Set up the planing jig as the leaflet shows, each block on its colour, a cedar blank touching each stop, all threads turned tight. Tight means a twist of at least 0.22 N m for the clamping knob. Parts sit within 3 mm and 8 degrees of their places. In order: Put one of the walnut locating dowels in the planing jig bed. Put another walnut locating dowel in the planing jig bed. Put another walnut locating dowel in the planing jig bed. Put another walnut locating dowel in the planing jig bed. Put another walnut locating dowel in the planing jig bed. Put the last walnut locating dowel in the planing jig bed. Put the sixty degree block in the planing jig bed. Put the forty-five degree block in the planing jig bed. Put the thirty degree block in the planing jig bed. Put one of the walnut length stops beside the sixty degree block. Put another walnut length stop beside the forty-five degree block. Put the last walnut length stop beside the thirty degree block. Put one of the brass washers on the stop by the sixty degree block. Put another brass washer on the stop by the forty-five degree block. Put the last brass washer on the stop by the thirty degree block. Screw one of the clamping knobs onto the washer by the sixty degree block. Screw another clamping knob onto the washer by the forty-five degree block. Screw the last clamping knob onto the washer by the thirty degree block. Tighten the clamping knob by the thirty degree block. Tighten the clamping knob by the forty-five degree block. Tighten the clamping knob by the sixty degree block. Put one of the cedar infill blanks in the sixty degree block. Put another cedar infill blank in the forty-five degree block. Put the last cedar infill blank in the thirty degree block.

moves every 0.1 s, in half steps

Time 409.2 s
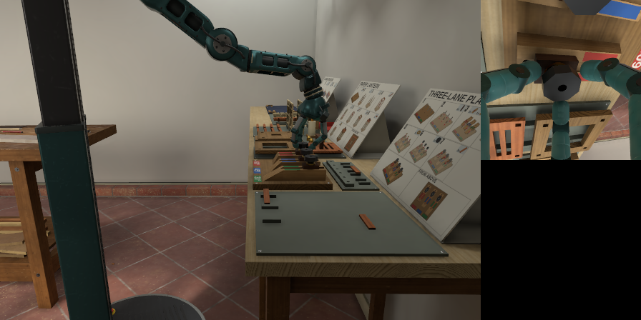C515 R547561521474596507407473526044t500470652i526515653m474515652e483484514

R502500500500438498500
R500500498500478498500
hold
hold
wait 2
Rt500504500i495497500m504498500
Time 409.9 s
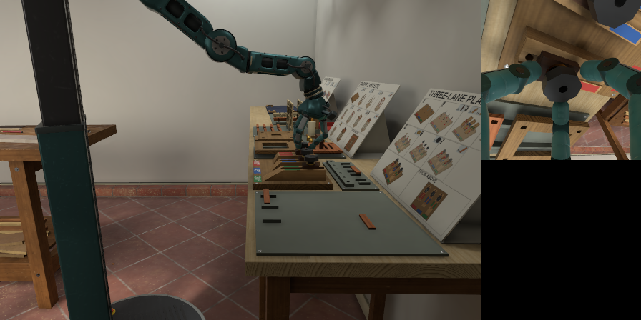C515 R547561521474597502404474508044t500470652i526515653m474515652e482485513

hold
Rt500504500m504498500
Rt500504501i495497500m504498500
Rt500504501i499500500m504498500
R500500500500508500500t500501499i496498498m503498499
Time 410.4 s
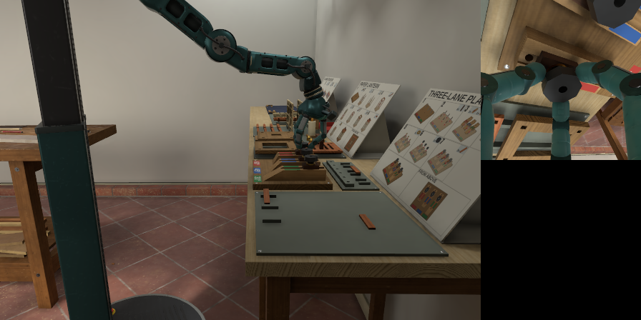C515 R547561520474597502404474508034t500475653i522513653m478513653e482485513

R498500500500548500500t500505497i490495495m508495496
R497500497500588500500t500510495i484491492m514492493
R498500498500606500500t500512495i484491492m514492493
R497498497500610500500i485491493
R497498497500610500500
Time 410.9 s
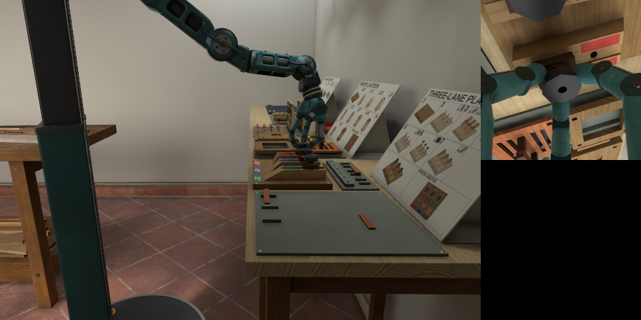C515 R547562520483597520437474573032t500475652i520512652m480512652e482484514

R496498499500610500500
R496498501500608500500
R494498501500608502500
R496498501500610502500
R495498503500610502500
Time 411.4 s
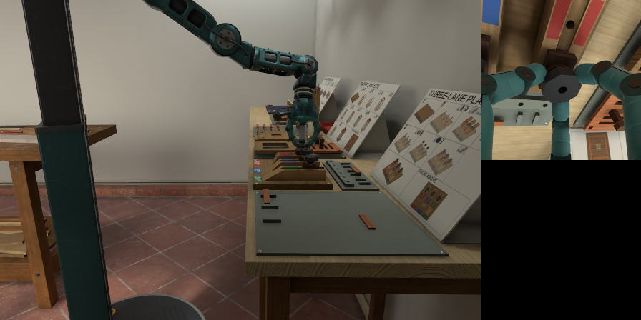C515 R547562520509596525532474591031t500475652i520512652m480512652e485480514

R495498503500608500500
R495498505500608500500
R497498505502610500500
R499498506502610500500
R499498506500608500500
